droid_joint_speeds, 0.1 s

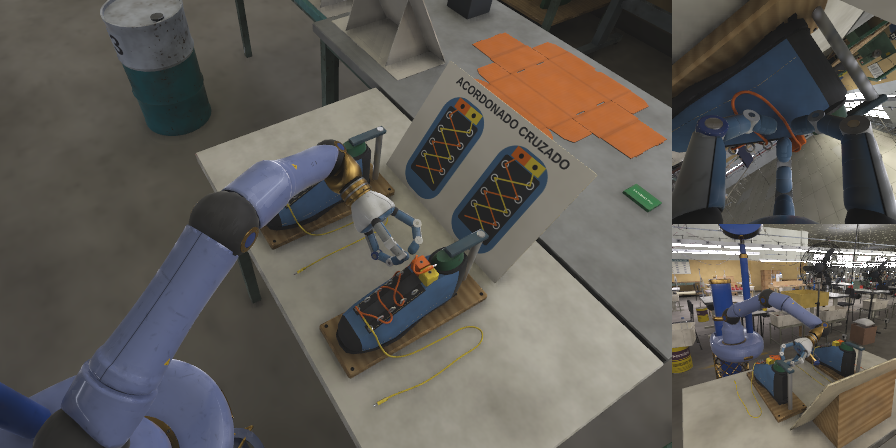R joints -26 61 6 59 -66 96 102, 640 64 127, 17 -91 -38, 45 -27 85, 18, tips 0 -17 133, 15 8 132, -15 9 132. Torso joints 454. Base. Camera 279 -277 856, 31 53 -79, 86 -50 0

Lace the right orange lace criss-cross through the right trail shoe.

[0.02, 0.00, -0.01, 0.02, 0.00, -0.03, 0.01, 0.87, 0.000, 0.000, 0.000, 0.000, 0.000, 0.000, 0.000, 0.000, 0.000, 0.000, 0.000, 0.000, 0.00]
